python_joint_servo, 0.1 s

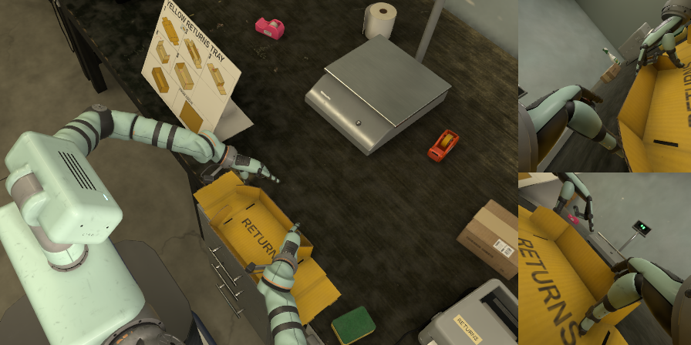R joints 41 44 -66 102 -2 -39 88, 501 -63 833, 37 29 -88, 79 41 46, 63, tips 12 -12 101, 14 89 103, 5 37 62. L joints 42 51 -55 95 65 -18 10, 532 118 872, 26 -37 -89, -66 60 -44, 60, tips 11 10 103, 13 -89 104, 5 -37 63. Torso joints 281. Base. Camera 87 -472 2062, 32 44 -84, 81 -59 0
right.servo_j([0.712, 0.760, -1.160, 1.779, -0.037, -0.681, 1.543])
right.gripper.move(0.063)
right.move_thumb(0.012, -0.012, 0.101)
right.move_index(0.014, 0.089, 0.103)
right.move_middle(0.005, 0.037, 0.062)
left.servo_j([0.726, 0.898, -0.961, 1.665, 1.130, -0.322, 0.180])
left.gripper.move(0.060)
left.move_thumb(0.011, 0.010, 0.103)
left.move_index(0.013, -0.089, 0.104)
left.move_middle(0.005, -0.037, 0.063)
torso.move(0.281)
base.move(0.000, 0.000, 0.000)

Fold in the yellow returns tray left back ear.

right.servo_j([0.716, 0.752, -1.173, 1.747, -0.041, -0.650, 1.537])
right.gripper.move(0.047)
right.move_thumb(0.013, -0.015, 0.100)
right.move_index(0.016, 0.074, 0.107)
right.move_middle(0.005, 0.038, 0.063)
left.servo_j([0.642, 0.801, -0.859, 1.724, 0.966, -0.451, 0.311])
left.gripper.move(0.061)
left.move_thumb(0.013, 0.011, 0.103)
